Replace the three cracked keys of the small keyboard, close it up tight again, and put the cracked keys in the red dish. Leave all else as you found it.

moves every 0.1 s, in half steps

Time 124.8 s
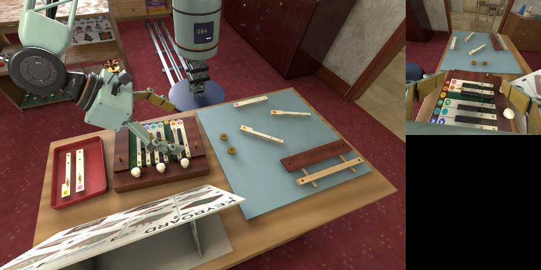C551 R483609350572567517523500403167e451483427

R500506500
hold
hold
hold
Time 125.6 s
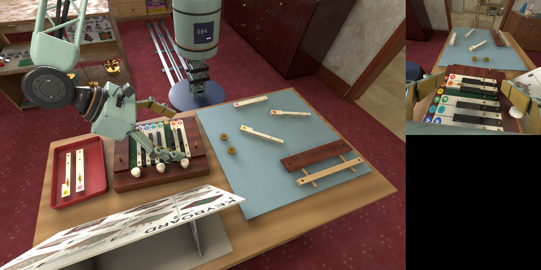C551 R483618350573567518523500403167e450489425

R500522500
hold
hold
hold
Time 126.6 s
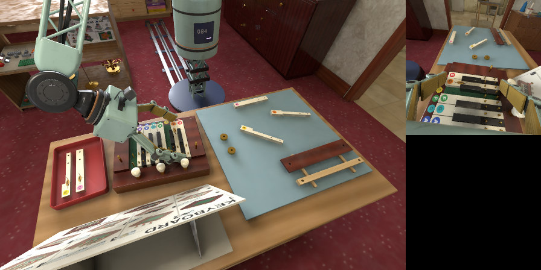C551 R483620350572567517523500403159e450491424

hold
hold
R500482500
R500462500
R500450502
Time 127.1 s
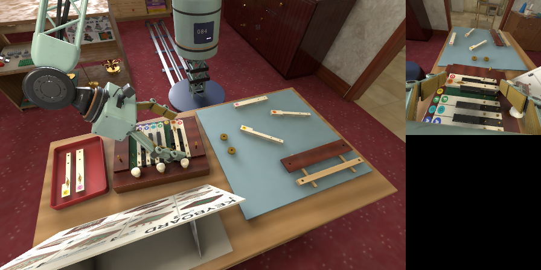C551 R483616350573567517523500403159e450488425

R496454499500498502500
R473454491499496506500
R444456484500496510500
R411468476498494518500
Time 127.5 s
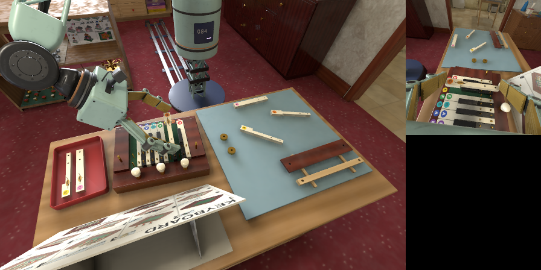C551 R477606348569570517525500403159e450482427

R387486467494492523500
R375496463491490527500
R371504462491490529500
R373504464491492529500
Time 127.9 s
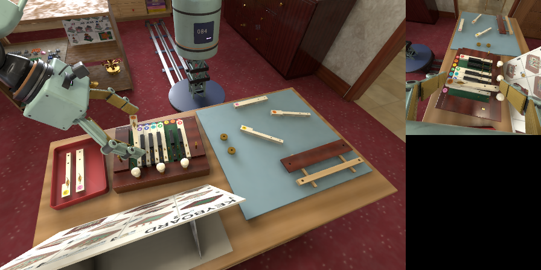C551 R452604341555582518531500405159e443488427

R375508465491492529500
R383518465489492528500
R395532467489492526500
R418550473491494520500
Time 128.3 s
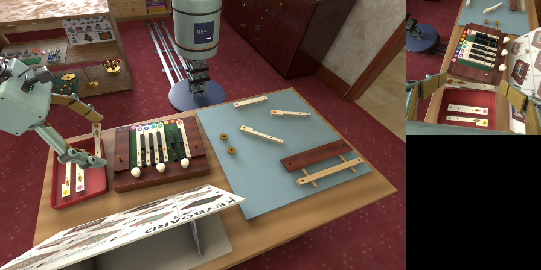C551 R427607334539591515537500407159e437499426

R441564481494496515500
R468566488495498511500
R485558494
R497534497
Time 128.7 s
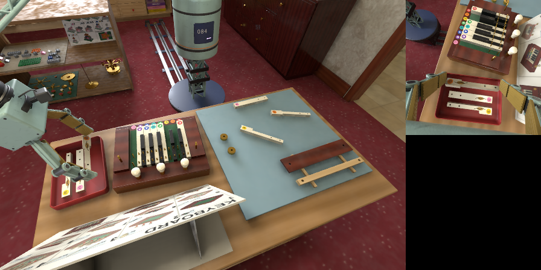C551 R418619332532594514539500408159e435510425

R499514498
hold
hold
R502518499
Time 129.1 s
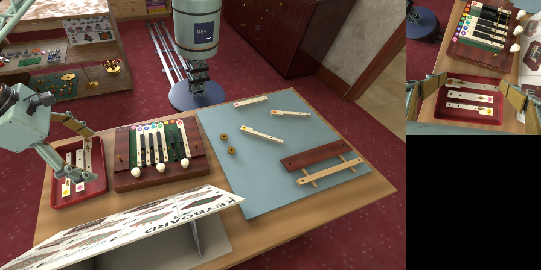C551 R418621331531594513538500408159e435509425

R503534497
R503542497
R500532498
R500528500
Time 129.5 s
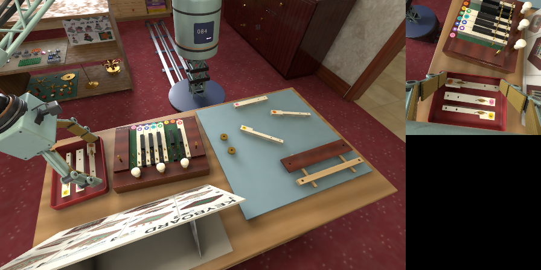C551 R419628331532594514539500408159e435516424

R500522500500500500510
R500512500500500500508
hold
hold
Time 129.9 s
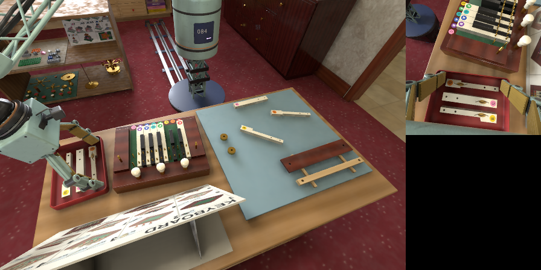C551 R419631331532594514539500408167e435518424

hold
hold
hold
R500482500
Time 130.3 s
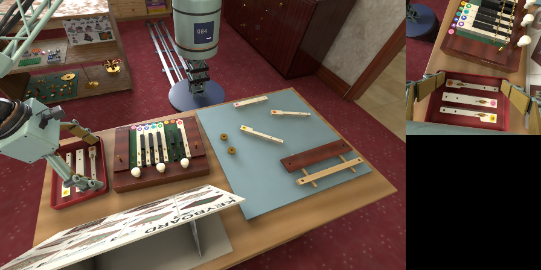C551 R419631331532594514539500408167e435518424

R500462500
R500446500
R504442501500498502500
R515426506500492502500
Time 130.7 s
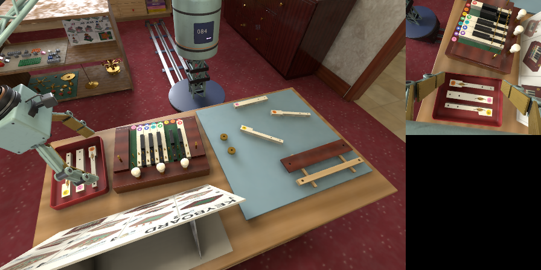C551 R419620331531594513540500408167e436510425

R534410511500482502500
R569420521499464504500
R601446532498446508460
R623472537496436509460
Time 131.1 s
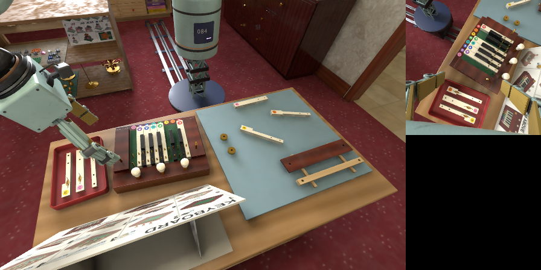C551 R435605336523596518565498424162e447487426

R629490538496434509460
R630498541496432509460
R630498541494432507460
R630496541493432504460
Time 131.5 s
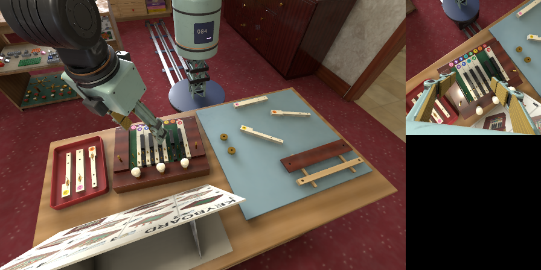C551 R463605345508598520593499464105e470466428

R629498538493434504460
R629498538493434502460
R629498538492434500460
R627498538492434498469
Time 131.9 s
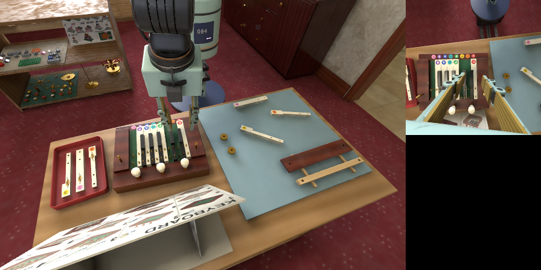C551 R490605353498599514599500513047e492452434

R629498538492434498500
R629498538493434496500
R628498540493434494500
R627500538494434492500
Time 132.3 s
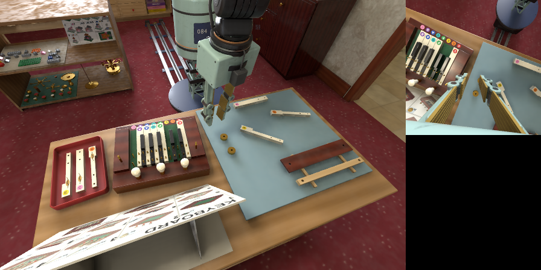C551 R517605361494600506580501559038e510441441

R625504537494436490500
R617514535496442491500
R603526532496448491500
R581548522498458491500
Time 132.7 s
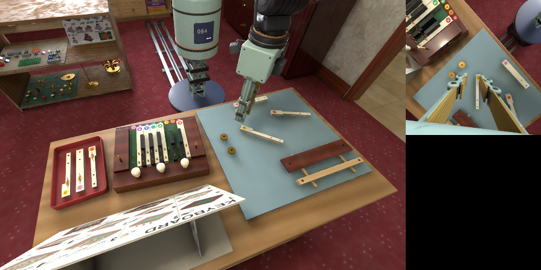C551 R541609368497600500549502587038e525437446

R556560516500470492500
R531564510502484492500
R513554505501494494500
R504532501499500496500
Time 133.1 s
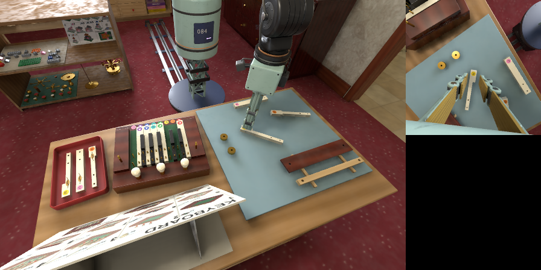C551 R547621370499600500538500592038e530444442

hold
hold
hold
R499516498
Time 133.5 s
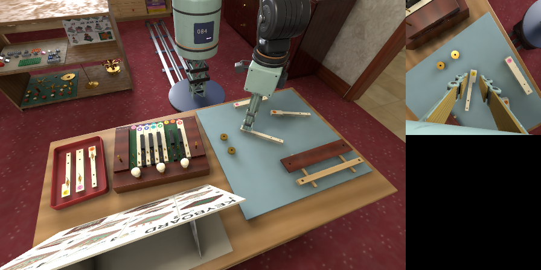C551 R547622370500600500539500592038e529444442

R499530496500502500500
R499534496
R500526500500500500476
R500512502
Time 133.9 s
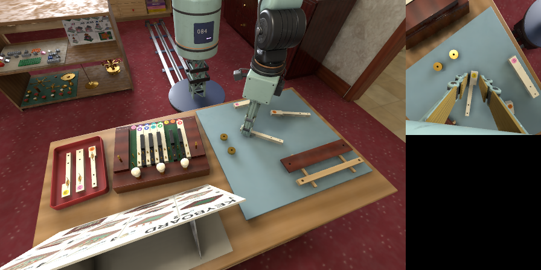C551 R547628370500600500539500592037e530449439

hold
hold
R500500500
hold
hold
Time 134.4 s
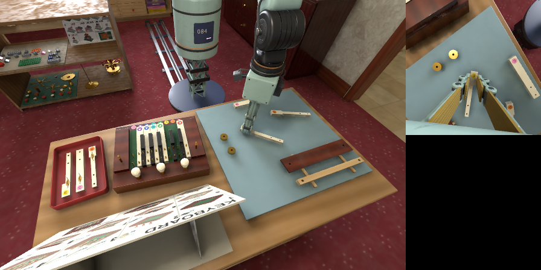C551 R547628370500600500539500592021e530449439

R500500500500500500490
hold
hold
hold
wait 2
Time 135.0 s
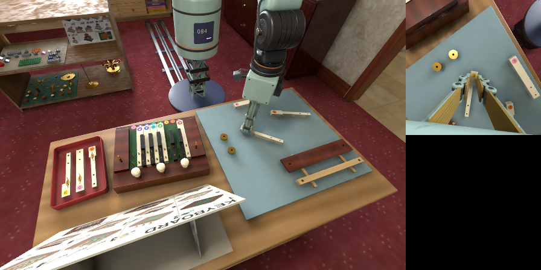C551 R547628370500600500539500592021e530449439

R500478500
R500452500
R496424499500502500500
R486416499502506500500
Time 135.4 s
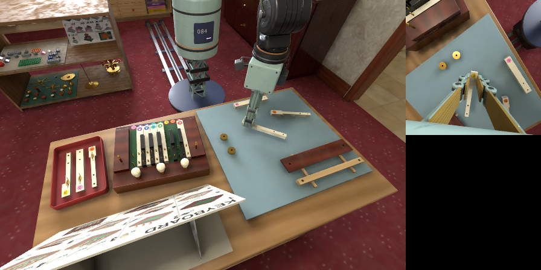C551 R546617370500600499540501592021e529443443

R458410496502516500500
R428416492502526500500
R400442487504534501500
R384470485504540501500
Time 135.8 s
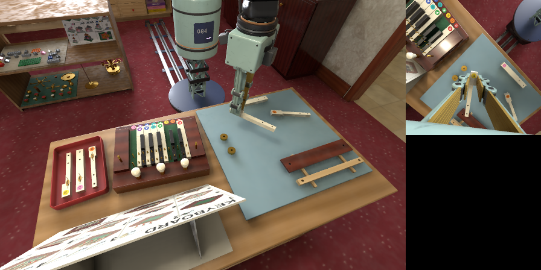C551 R530601368500600500558500581021e519432449

R374492485503546503500
R371498486503546505500
R374502485503546505500
R374502485503544505500
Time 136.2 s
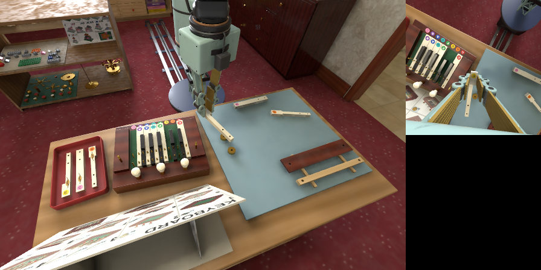C551 R503601365500600503582499557021e503433447

R377502488501542504500
R386506488501542504500
R400516489501538504500
R414522491501530504500
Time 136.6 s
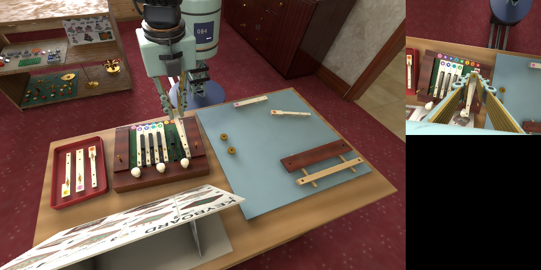C551 R480603362500600505595499531021e488436444

R440528493501520504500
R466530496499512504500
R486524497
R498512500
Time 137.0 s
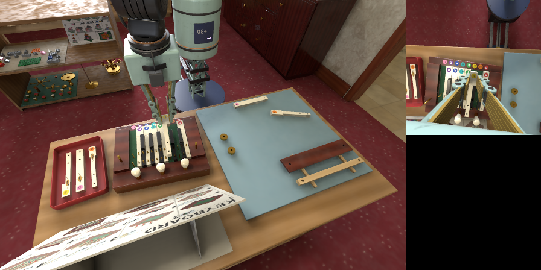C551 R473608361499600505597500523021e483441441

R502506500
R502508500500500500500
hold
hold
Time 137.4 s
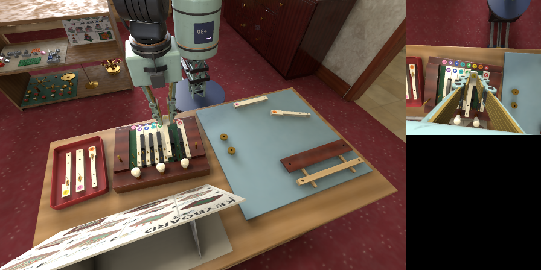C551 R473609362499600505597500523021e483441441

R500500500
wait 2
R500502502
R500504502
R500508500
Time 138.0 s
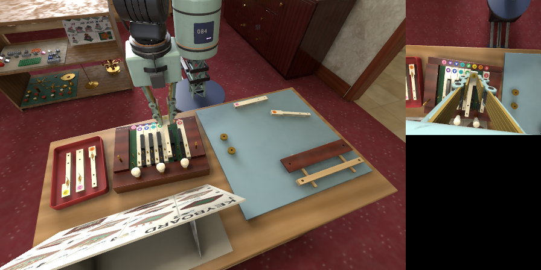C551 R473610362499600505597500523021e483441441

R500510500
R500512500
R500512500
R500512500
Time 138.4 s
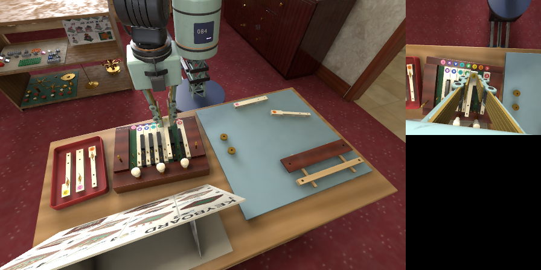C551 R473612362499600505597500523021e483443440

R500512500
R500512500
R500512500
R500510500
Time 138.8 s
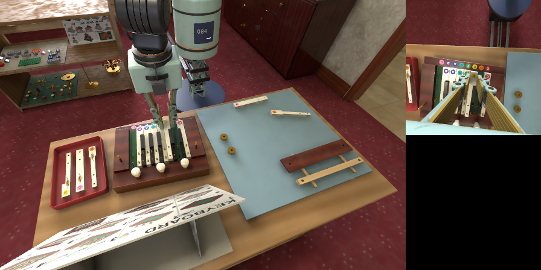C551 R473615362499600505597500523021e483445439

R500510500
R500510500
R500508500
hold
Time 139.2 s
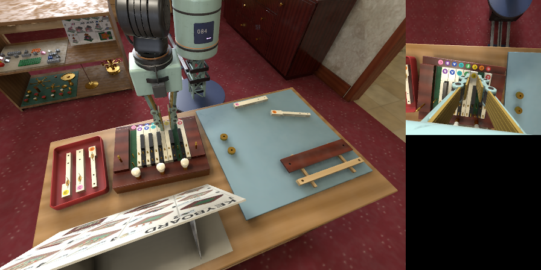C551 R473616362499600505597500523021e483446438

hold
R500500500500500500510
R500500500500500500508
hold
hold
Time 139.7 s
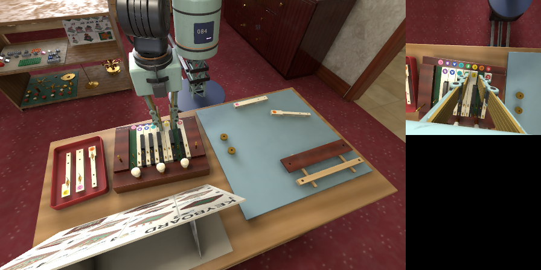C551 R473616362499600505597500523029e483446438

hold
hold
R500476500
R505452503500496500500
R532442520498478500500
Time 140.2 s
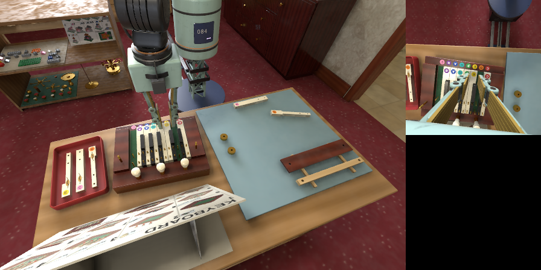C551 R473612362499600504597500524029e483443440

R564454539500458500509
R593472556500440500500
R605486566500428500500
R612496569500422498500
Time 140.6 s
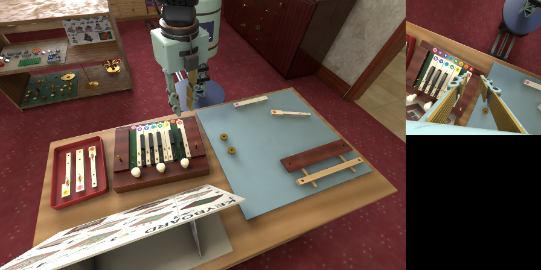C551 R491605373497600502579501561038e495431448

R612498569500422498500
R612500569501422496500
R614500570503424497500
R612502569503424497500
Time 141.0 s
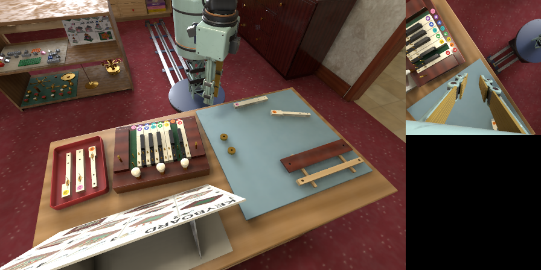C551 R515605387497600499533502594038e510423456

R611504567503424497500
R602516563503430495500
R591530556505440495500
R569548544505454495500
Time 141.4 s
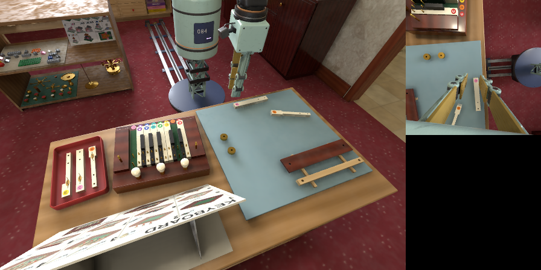C551 R536608401498600499482501598038e524421460

R550560531503466495500
R527564517503480497500
R513554505501492496500
R504532501501498496500
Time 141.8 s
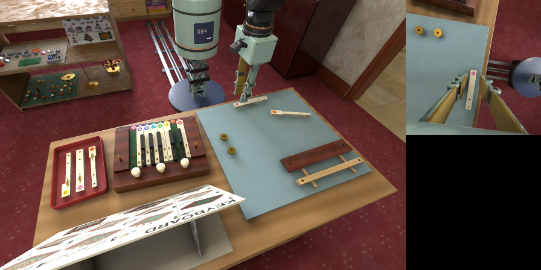C551 R544620405499600500465500594038e531429455

R500512500
hold
hold
R500514498
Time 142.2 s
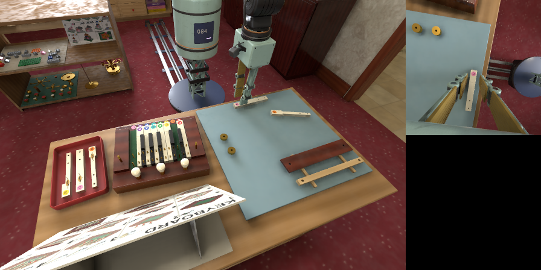C551 R544621405500600500465500594038e530430454

R500528498
R500534498
R500526500500502500476
R500514500
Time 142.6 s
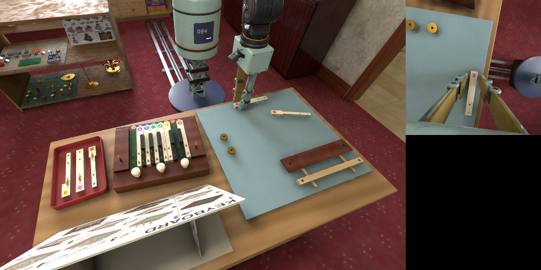C551 R544627405500600501466500594038e531434450

hold
hold
hold
hold
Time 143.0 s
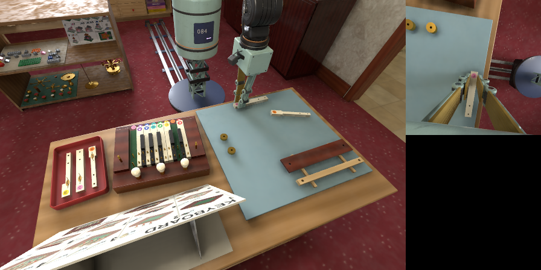C551 R544628405500600500466500594021e531435450

hold
R500500500500500500490
hold
hold
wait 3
